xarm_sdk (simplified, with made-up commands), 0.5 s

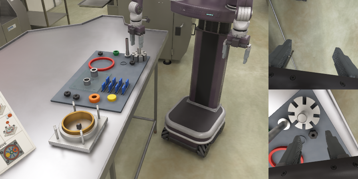R 416 -263 943, 0 0 -100, 8 100 0, 54. L 375 311 994, 0 0 -100, 0 100 0, 94. Base. Camera 1613 628 1630, -65 -51 -56, -59 80 -3
right.set_servo_cartesian([415.9, -262.7, 942.6, 179.9, 0.2, 175.5])
right.set_gripper_position(489)
left.set_servo_cartesian([374.6, 310.6, 993.8, 180.0, -0.1, 180.0])
left.set_gripper_position(850)
base.move(0.0, 0.0, 0.0)

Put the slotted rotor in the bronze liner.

right.set_servo_cartesian([415.5, -262.4, 942.9, 180.0, 0.1, 175.5])
left.set_servo_cartesian([374.2, 311.0, 993.9, 180.0, -0.1, 180.0])
base.move(-53.3, -19.1, -0.1)
